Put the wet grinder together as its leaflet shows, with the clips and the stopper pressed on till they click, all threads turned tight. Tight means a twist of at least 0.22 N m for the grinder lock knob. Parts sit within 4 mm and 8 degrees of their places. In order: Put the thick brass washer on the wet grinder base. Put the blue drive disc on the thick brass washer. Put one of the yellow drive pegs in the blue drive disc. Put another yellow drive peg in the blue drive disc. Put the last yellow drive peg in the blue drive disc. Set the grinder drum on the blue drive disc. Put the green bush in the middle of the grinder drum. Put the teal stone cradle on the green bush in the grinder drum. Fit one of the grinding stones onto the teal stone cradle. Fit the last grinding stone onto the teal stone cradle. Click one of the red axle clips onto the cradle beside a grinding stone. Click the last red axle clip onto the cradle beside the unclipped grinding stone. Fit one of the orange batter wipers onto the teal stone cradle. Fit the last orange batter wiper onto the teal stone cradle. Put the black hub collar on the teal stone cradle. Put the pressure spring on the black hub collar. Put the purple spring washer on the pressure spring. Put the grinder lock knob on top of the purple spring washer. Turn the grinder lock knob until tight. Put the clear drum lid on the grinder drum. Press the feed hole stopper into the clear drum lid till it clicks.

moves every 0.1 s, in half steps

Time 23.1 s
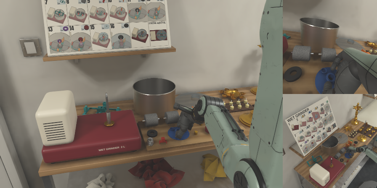C525 R535631440463592512524497597023t522527629i523586631m508552589r487548580e553574317

Ri500495500
Ri501495500
Rt500502500i501495500
Ri501495500
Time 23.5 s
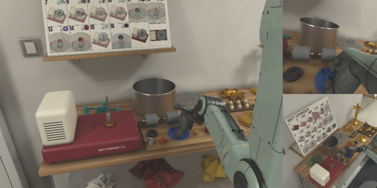C525 R535631440463592512524497597015t522532629i523579631m508552589r487548580e553574317

Rt500502500i500495500
Rt500503500i500495500
Rt500501500i500499500
Rt500502498i500498498m500500499r500500499
Rt500504497i501496497m500500497r500500497
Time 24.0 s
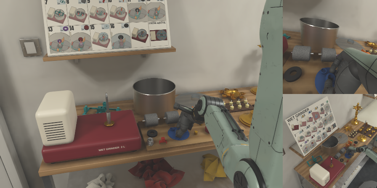C525 R535631440463592512524497597012t522533629i523576631m508552589r487548579e553574317

Rt500505498i501494497m500500496r500500496
R500496500m500500496
R496476500i501493497m500500496r500500497
R488454497500502500500m500500496r500500497
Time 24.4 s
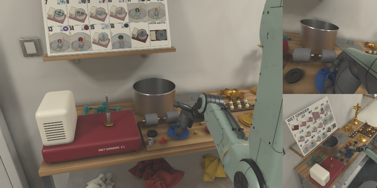C525 R535627440463592512524497597012t522533629i523576631m508552583r487548575e553574317

R469438493502506501500m500500496r500500497
R448428490502510501500m500500496r500501497
R439424489500514500500m500500496r500501497
R436426490499514502500
